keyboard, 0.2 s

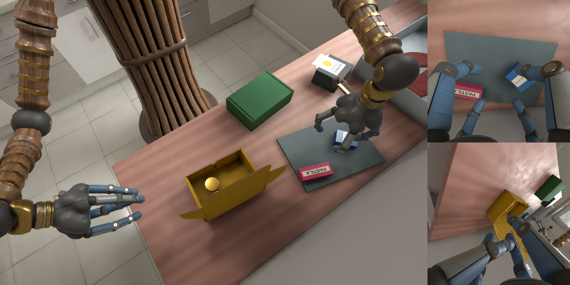R -287 620 132, 70 67 24, 64 -74 21, 0, tips 0 29 159, 32 5 190, -1 36 190, -32 4 189. L 374 683 376, -2 100 2, 33 -2 94, 95, tips 0 57 179, 57 0 179, 0 -57 179, -57 0 179. Base. Camera 1575, -7 89 46, 100 8 0

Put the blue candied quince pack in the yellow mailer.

L> d37 f1 w10 l1
